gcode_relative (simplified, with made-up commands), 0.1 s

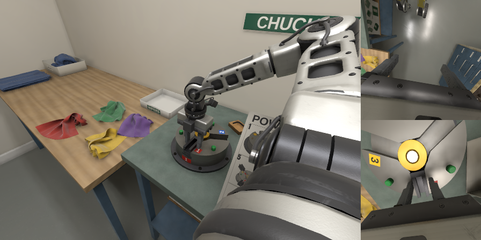R 324 -450 943, 0 0 -100, -100 0 0, 40. L 357 188 1307, 0 0 -100, 0 100 0, 110. Base. Head -53 36. Camera 93 -70 1358, 49 -65 -58, -79 -61 0

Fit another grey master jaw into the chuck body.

T1 G91 G1 X0.0 Y-0.7 Z8.5 A0.0 B0.1 C0.2 S39.9
